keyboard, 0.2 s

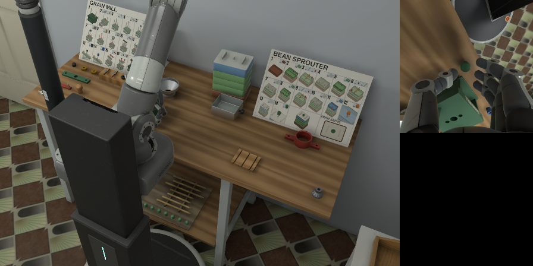R -188 1212 1267, -10 99 -6, -85 -12 -51, 37, tips 0 -31 176, 30 29 178, 0 29 178, -30 28 178. Base. Camera 1282, 1 70 71, 100 -2 0

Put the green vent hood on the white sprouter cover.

> a2 f6 s2
